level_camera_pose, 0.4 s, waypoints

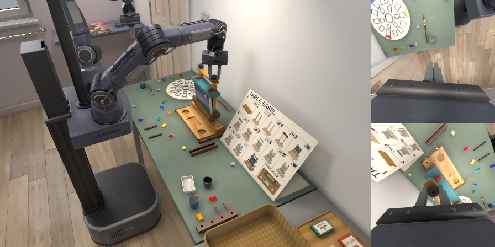R 110 615 1126, 0 100 1, -99 0 15, 27. L -331 583 1596, 1 100 0, -99 1 -16, 2. Base. Camera 911, -2 62 79, 100 4 0
R527654532500600501401500515027 L417646649501600500401501484002 B500500500

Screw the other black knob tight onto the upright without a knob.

R527654532499600500452499588025 L417646649501600500401501484006
